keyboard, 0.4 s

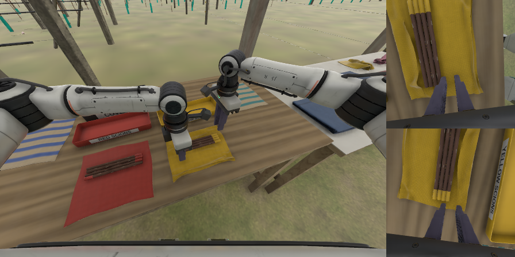R 112 414 383, 0 100 0, -34 0 94, 24. L -46 438 250, 0 100 0, 34 0 -94, 19. Base. Head 0 49. Camera 471, 0 75 66, 100 0 0

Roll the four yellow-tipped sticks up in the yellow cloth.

L> a1 r8 s2
